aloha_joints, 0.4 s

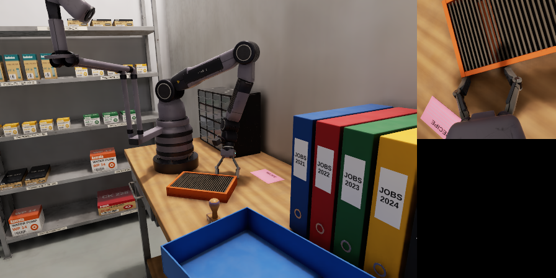R joints 3 64 137 -130 37 43, 274 -104 25, 6 -47 -88, -100 -1 -6, 69. Camera 587 -1050 455, -36 89 -27, 93 36 -5
[0.044, 1.110, 2.398, -2.272, 0.651, 0.757, 0.75]

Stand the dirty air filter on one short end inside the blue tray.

[0.242, 1.091, 2.300, -2.100, 0.573, 0.601, 0.74]
